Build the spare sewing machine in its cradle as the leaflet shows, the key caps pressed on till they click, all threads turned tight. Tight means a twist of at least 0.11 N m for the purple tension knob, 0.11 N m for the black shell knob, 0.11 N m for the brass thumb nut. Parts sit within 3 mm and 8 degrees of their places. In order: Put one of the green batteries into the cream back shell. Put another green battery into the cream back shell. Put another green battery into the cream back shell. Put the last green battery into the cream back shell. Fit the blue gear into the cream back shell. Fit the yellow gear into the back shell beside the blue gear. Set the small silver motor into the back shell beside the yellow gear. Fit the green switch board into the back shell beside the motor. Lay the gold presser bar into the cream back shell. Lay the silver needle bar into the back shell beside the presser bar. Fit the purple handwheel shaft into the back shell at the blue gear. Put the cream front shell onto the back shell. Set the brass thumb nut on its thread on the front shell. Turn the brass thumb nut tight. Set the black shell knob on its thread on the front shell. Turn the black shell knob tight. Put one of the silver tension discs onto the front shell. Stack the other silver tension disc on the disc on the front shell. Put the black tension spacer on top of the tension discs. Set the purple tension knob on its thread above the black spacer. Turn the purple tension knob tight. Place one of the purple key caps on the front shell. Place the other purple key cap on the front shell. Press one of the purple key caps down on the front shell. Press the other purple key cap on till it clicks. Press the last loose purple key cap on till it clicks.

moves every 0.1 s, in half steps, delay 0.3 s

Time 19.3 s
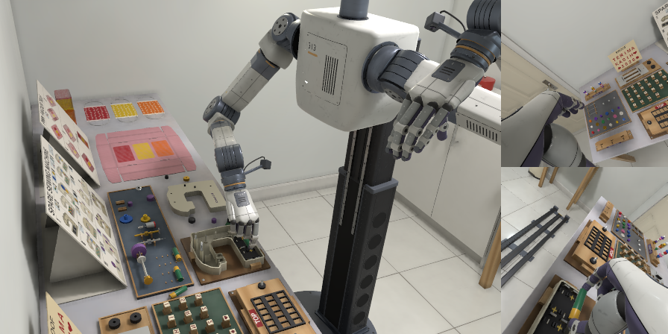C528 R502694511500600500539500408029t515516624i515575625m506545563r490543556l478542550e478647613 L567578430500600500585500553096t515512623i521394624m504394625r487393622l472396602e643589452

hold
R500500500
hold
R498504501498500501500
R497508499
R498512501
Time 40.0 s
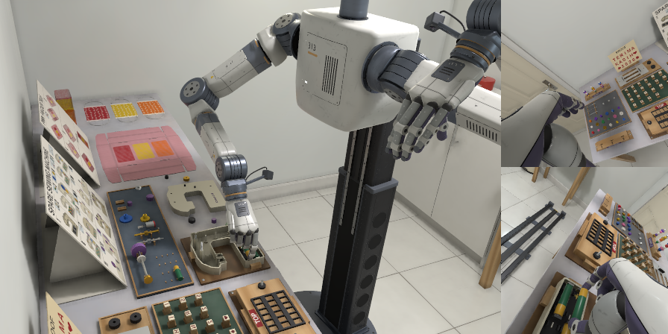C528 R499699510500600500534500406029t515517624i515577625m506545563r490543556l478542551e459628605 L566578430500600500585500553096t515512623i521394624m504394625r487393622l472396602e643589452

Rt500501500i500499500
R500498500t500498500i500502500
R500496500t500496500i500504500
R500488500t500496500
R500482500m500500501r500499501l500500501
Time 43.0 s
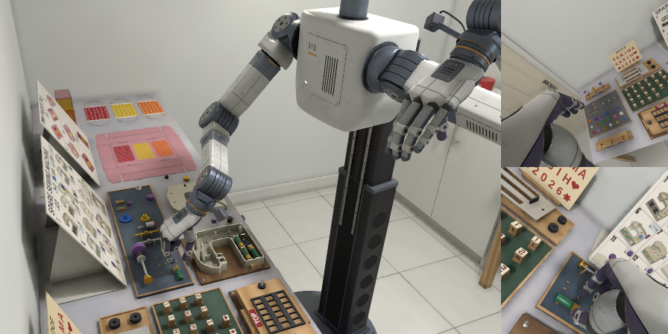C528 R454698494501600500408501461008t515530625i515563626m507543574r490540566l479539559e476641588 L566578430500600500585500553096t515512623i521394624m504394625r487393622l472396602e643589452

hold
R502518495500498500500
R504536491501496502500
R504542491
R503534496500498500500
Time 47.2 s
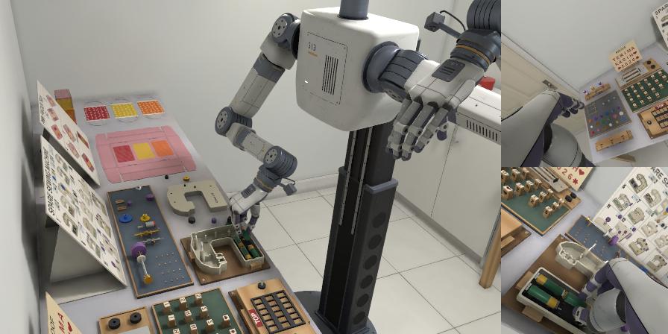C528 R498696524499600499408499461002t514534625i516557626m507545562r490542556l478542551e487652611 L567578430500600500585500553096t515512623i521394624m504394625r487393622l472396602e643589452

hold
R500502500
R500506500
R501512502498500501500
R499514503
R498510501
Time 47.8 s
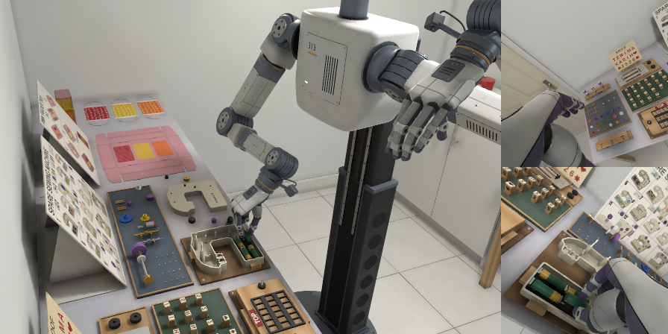C528 R499697524500600500408500461002t514534625i516557626m507545562r490542556l478542551e487652611 L567578430500600500585500553096t515512623i521394624m504394625r487393622l472396602e643589452

R500504500
hold
hold
Rt502508498i501494498
R500498500t500501500i500499500
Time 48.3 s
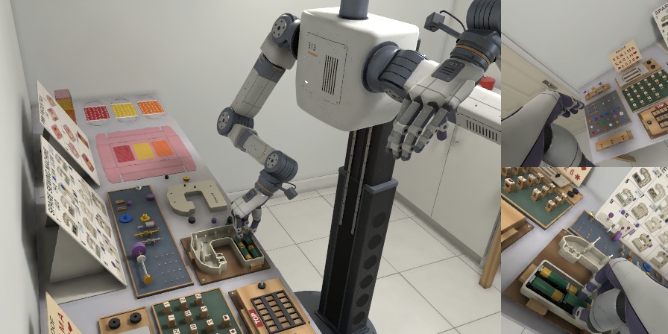C528 R498699524500600499408500461002t514534625i516557626m507545562r490542556l478542551e488653611 L566578430500600500585500553096t515512623i521394624m504394625r487393622l472396602e643589452

Rt500498500i500502500
R500496500t500496500i500504500
R500488500t500495499i499505499m500500502r500499502l500499501
R500482500t500497500m500500504r500499504l500498504
R500486500m500499508l501497504
Rt501501500m500499504r500499506l501499505
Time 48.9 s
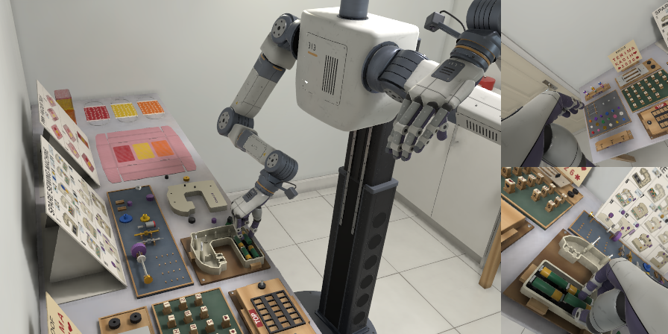C528 R499699525500600499408500461007t514531625i516561626m507545562r490542556l478542551e487652611 L566578430500600500585500553096t515512623i521394624m504394625r487393622l472396602e643589452

Rm500500502
Rm499499504r500500504l500500503
Rr500500502
Rr500500502l500500502
Rm500500502
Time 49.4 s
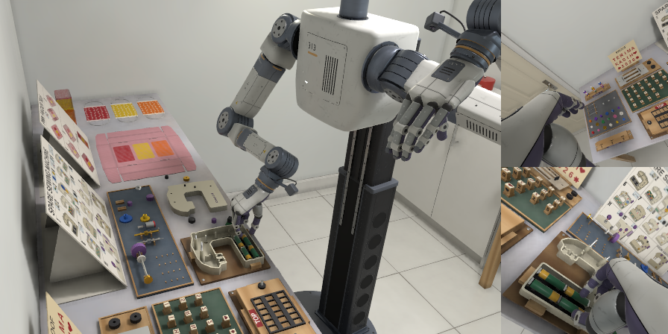C528 R499696525500600499408500461010t515529625i515564625m507544569r491540564l479540557e487652611 L567578430500600500585500553096t515512623i521394624m504394625r487393622l472396602e643589452

Rm500501502
hold
hold
hold
R486486503t500490500i500510500
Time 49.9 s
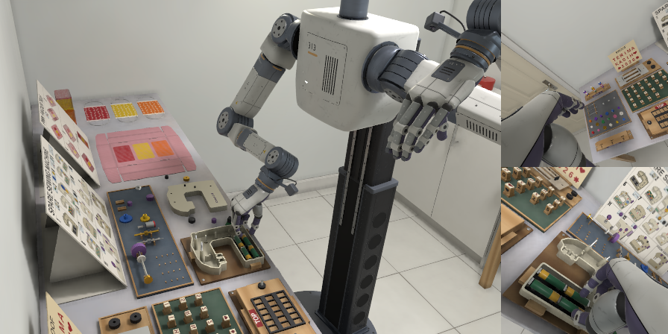C528 R499696525500600499408500461009t515529625i515564625m506543574r491540566l478539559e487652611 L567578430500600500585500553096t515512623i521394624m504394625r487393622l472396602e643589452

R467474510500502500500e474486511
R439468520500504500500e461476525
R415472528500506500500e457470538
R398480534500508500500e457466547
R391490538500510500500e459464551
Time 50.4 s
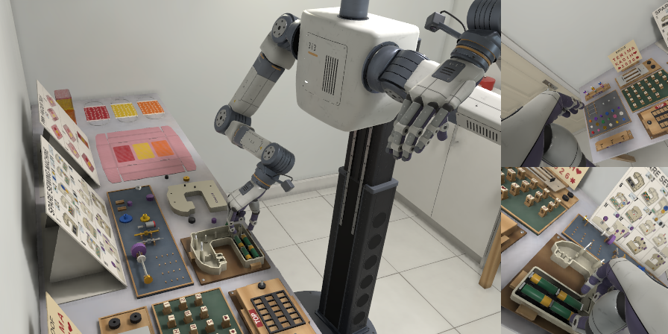C528 R493692526500600499407500462023t515520625i515573625m506544574r491540566l479539559e483650613 L567578430500600500585500553096t515512623i521394624m504394625r487393622l472396602e643589452

R387496538500510500500
R386498536500510500500
R387500538500510500500
R387500538501510502500
R387500538501508502500e470462533
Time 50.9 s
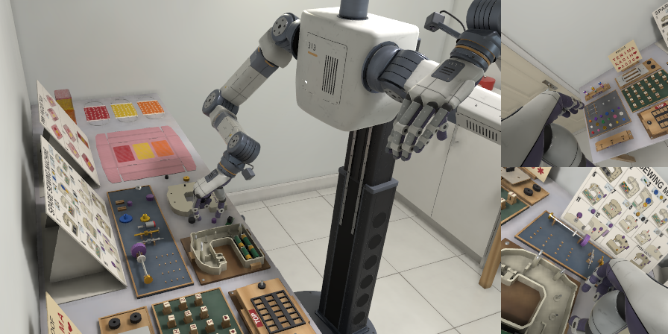C528 R466690535500600499405500469024t515520625i515574625m506544574r491540566l479540559e473641626 L567578430500600500585500553096t515512623i521394624m504394625r487393622l472396602e643589452

R389500537500508500500e472462528
R387498538500510500500e476464524
R389500537500510500500
R387502538501510502500
R390506536501510502500
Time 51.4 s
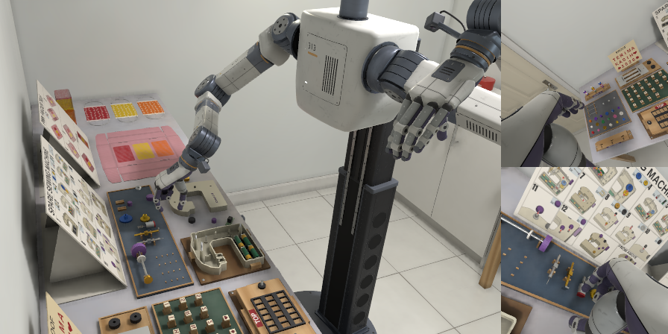C528 R437690544500600499403500477024t515520625i515574625m506544574r491540566l479540559e467632634 L566578430500600500585500553096t515512623i521394624m504394625r487393622l472396602e643589452

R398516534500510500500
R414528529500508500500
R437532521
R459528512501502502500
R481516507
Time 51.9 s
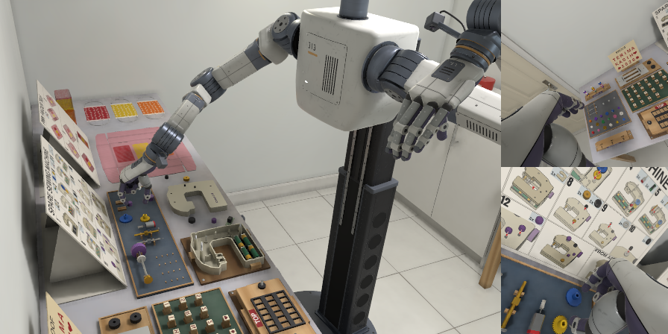C528 R411693553500600500401500485024t515520625i515574625m506544574r491540566l479540559e464628634 L566578430500600500585500553096t515512623i521394624m504394625r487393622l472396602e643589452

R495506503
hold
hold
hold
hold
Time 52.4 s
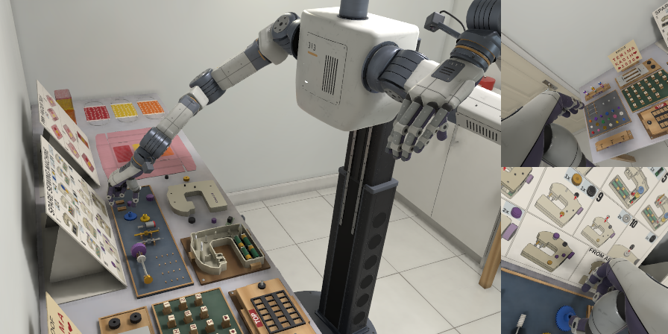C528 R406696555500600500401500486024t515520625i515574625m506544574r491540566l479540559e463629633 L567578430500600500585500553096t515512623i521394624m504394625r487393622l472396602e643589452

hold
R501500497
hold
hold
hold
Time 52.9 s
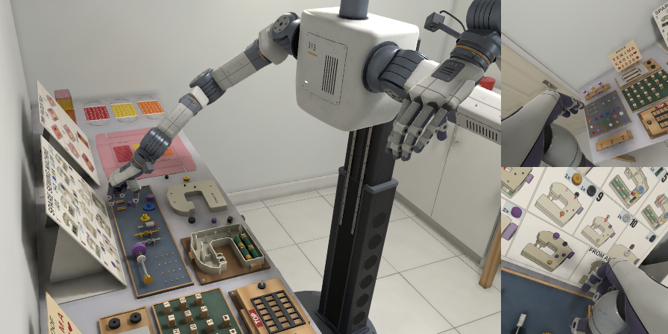C528 R406696555500600500401500486024t515520625i515574625m506544574r491540566l479540559e463629633 L567578430500600500585500553096t515512623i521394624m504394625r487393622l472396602e643589452

R509500513e499494516
R521500527500502500500e503490532
R537502546
R547502557
R553502563
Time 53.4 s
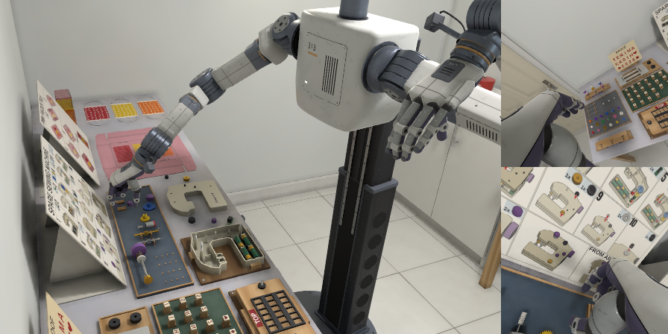C528 R408696557500600500401500486024t515520625i515574625m506544574r491540566l479540559e464628636 L566578430500600500585500553096t515512623i521394624m504394625r487393622l472396602e643589452

R548500558499500498500
R536500544
R524500530
R513500516
hold
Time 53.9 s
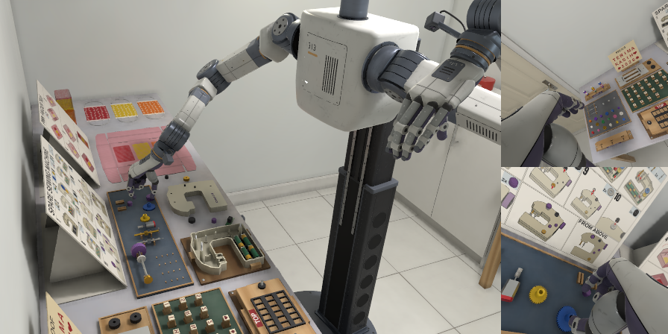C528 R419697571500600500401500487024t515520625i515574625m506544574r491540566l479540559e469625650 L567578430500600500585500553096t515512623i521394624m504394625r487393622l472396602e643589452

hold
hold
R500520491t500506500i500496500
R499540485
R500544487t500506500
R499532494t500505500i499496500
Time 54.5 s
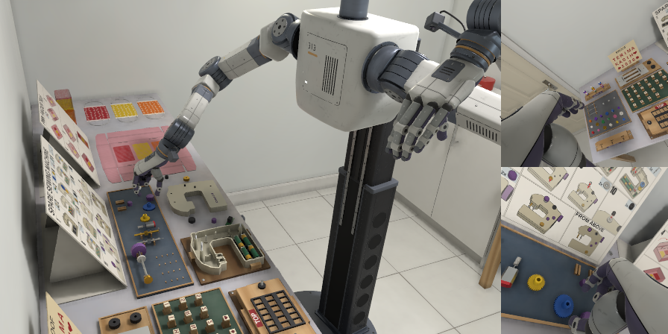C528 R421697573500600500401500487024t515520625i515574625m506544574r491540566l479540559e469624652 L567578430500600500585500553096t515512623i521394624m504394625r487393622l472396602e643589452

R500518500t500505500
Rt500505500i500496500
Rt500505500i500496500
Rt500504500i500496500
Rt500505500i500496500
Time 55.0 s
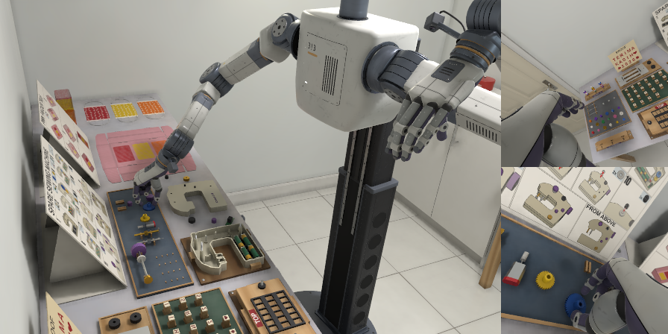C528 R421705570500600500401500487012t515529625i515568625m506543574r491540566l479540559e471628649 L566578430500600500585500553096t515512623i521394624m504394625r487393622l472396602e643589452

Rt500505500i500495500
Rt500505500
Rt500505500i501495500
Rt500501500i500499500
Rt500505498i501495498m500500499r500500499
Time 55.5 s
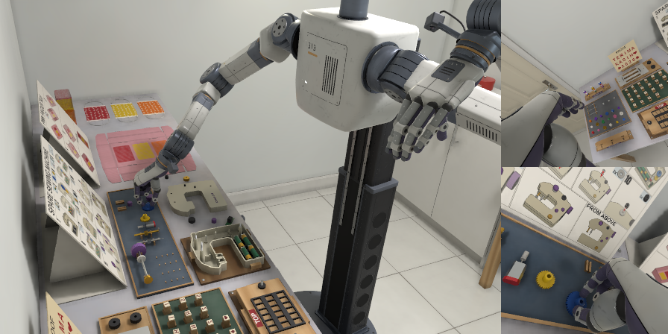C528 R421705570500600500401500487002t515536625i515562625m506543574r491540566l479540559e471628649 L566578430500600500585500553096t515512623i521394624m504394625r487393622l472396602e643589452

Rt501509496i501491497m500500497r500500497l500500498
Rt501512495i502489496l501500497
Rt501511496m500500497r500500497
R502492499m500500497r500500497l501501498e494492501
R504474495m500500497l500500498
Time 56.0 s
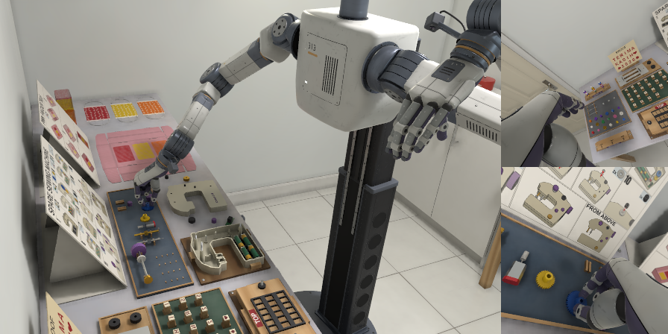C528 R421705571500600500401500487000t515538624i516560625m506544572r491540564l478540558e471628649 L566578430500600500585500553096t515512623i521394624m504394625r487393622l472396602e643589452

R515456486m500500497r499500497l500500498
R534446469
R554446452i501490497m500500497r500501497l500501498
R571454437
R581470427m500500497r500501498l500501498e499530454
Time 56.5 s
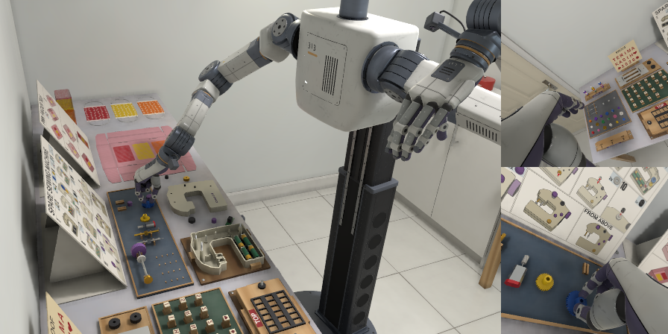C528 R423699569500600500401500487000t515538624i516560625m506544568r490540560l479540555e469626649 L566578430500600500585500553096t515512623i521394624m504394625r487393622l472396602e643589452

R584486423e503538440
R588494421m500501498r499501499l500501498e507544431
R588498421e513548426
R586500422e519546423
R588502421t502510497m500500499r500501499e523544418
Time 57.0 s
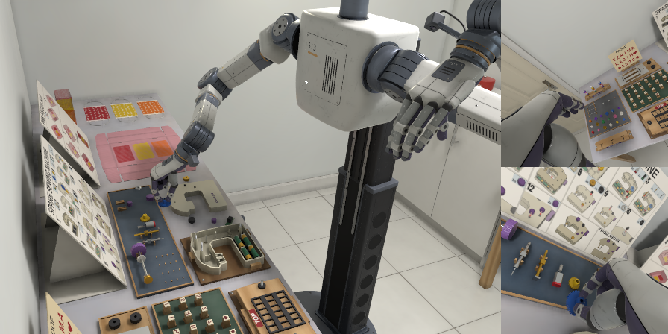C528 R441691552500600500401500487000t515538624i516560625m506544564r490541557l478541552e470634637 L567578430500600500585500553096t515512623i521394624m504394625r487393622l472396602e643589452

R581508427e527540421
R574518435e530534426
R558524447e527526443
R542526463
R524520481
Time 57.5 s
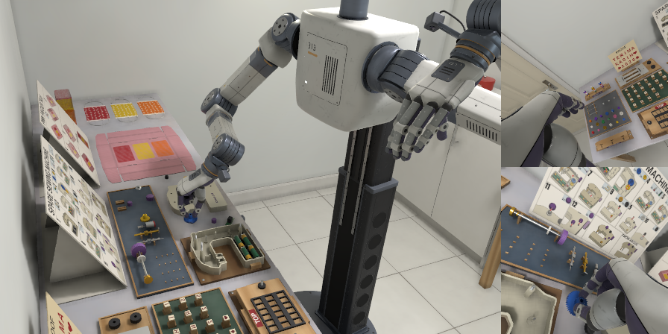C528 R463691533500600500401500487000t516538624i516560625m506545563r490542556l478542551e476645618 L567578430500600500585500553096t515512623i521394624m504394625r487393622l472396602e643589452

R510512493
hold
R500500500
hold
hold
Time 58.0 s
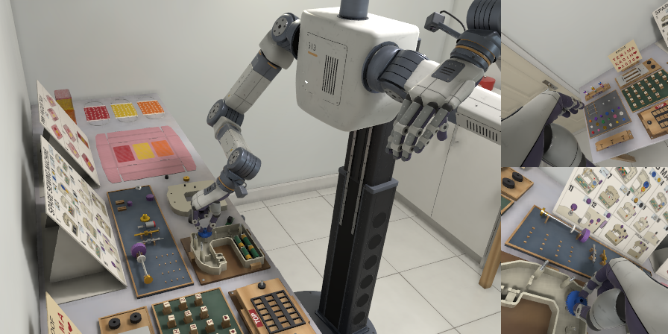C528 R470696527500600500401500487000t516538624i516560625m506545563r490542556l478542551e479647612 L567578430500600500585500553096t515512623i521394624m504394625r487393622l472396602e643589452

hold
R500502500
R501508502
R502512504502500499500
R502512504
R501512502
R500512500
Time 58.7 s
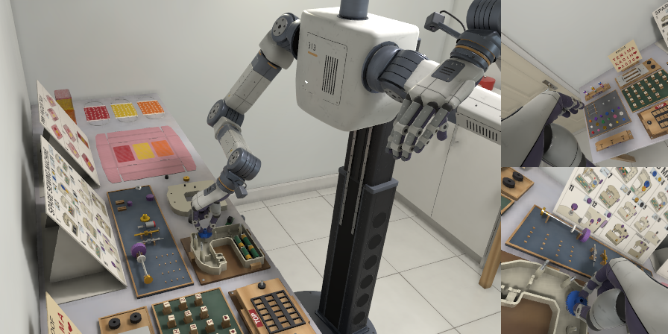C528 R470697527500600500401500487000t516538624i516560625m506545563r490542556l478542551e480648613 L566578430500600500585500553096t515512623i521394624m504394625r487393622l472396602e643589452

R500512500
R500512500
R500512500
R500512500
R500512500
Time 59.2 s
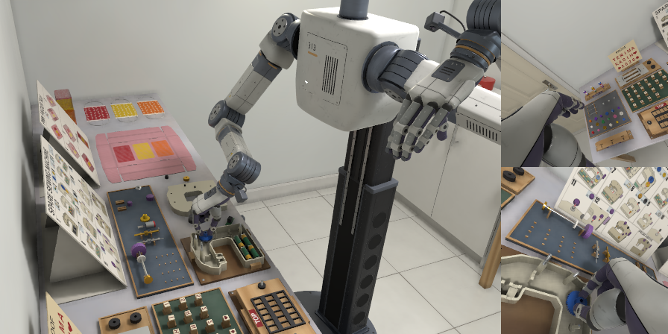C528 R470700527501600501401501487000t516538624i516560625m506545563r490542556l478542551e480648613 L567578430500600500585500553096t515512623i521394624m504394625r487393622l472396602e643589452

R500508500
R500504500
hold
hold
Rt500509497i501491497
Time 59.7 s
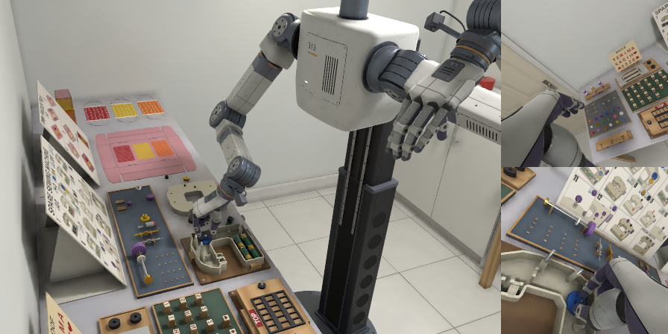C528 R470702527501600501401501487000t516538624i516560625m506545563r490542556l478542551e481649613 L567578430500600500585500553096t515512623i521394624m504394625r487393622l472396602e643589452

Rt500504499i500496499
Rt500499500i500501500
Rt500497500i500503500
Rt500497500i500503500
hold
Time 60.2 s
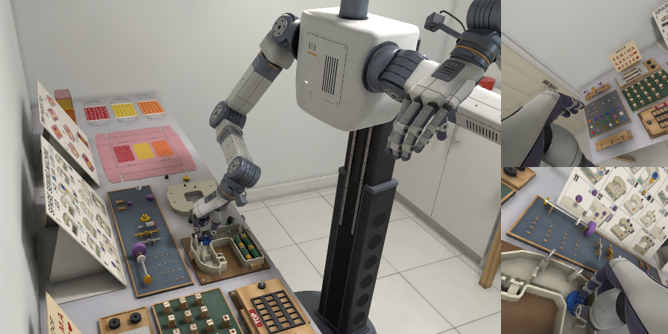C528 R470703527501600501401501487001t515537624i515561625m506545563r490542556l478542551e481649613 L567578430500600500585500553096t515512623i521394624m504394625r487393622l472396602e643589452

Rt500496500i499500500m500499503r500499502l500499502
Rt500496500i500499500m500500504r500499504l500499503
Rm500497506r500497505l501498506
R500498500m500499507r500499506l500499504
R500496500m500500504l500500503
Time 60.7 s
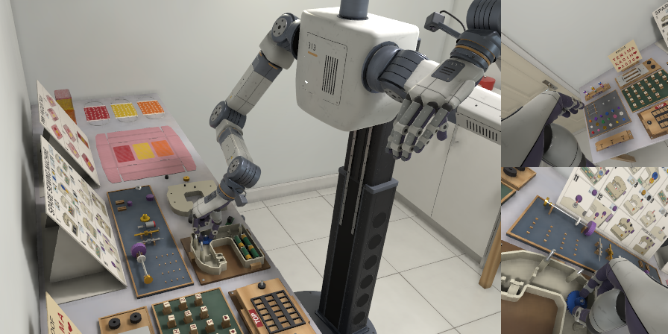C528 R470703527501600501401501487007t515532624i515564625m506544565r490541558l478541552e481649613 L567578430500600500585500553096t515512623i521394624m504394625r487393622l472396602e643589452

R500486500m500501504r500501503l500500502
R500476500r500500502
R499478498r500500502
Rm500501502l501500501
R500498500
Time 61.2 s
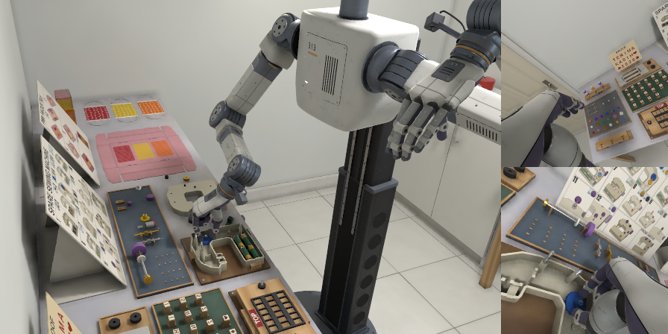C528 R471700527501600501401501487007t515531624i516563625m507543572r490540564l478540558e481648613 L566578430500600500585500553096t515512623i521394624m504394625r487393622l472396602e643589452

hold
Rl500499501
hold
Rt500496500i500504500
R495486503500498500500t500489500i500511500
R488470506e480486508
R463462519500492500500i499507500
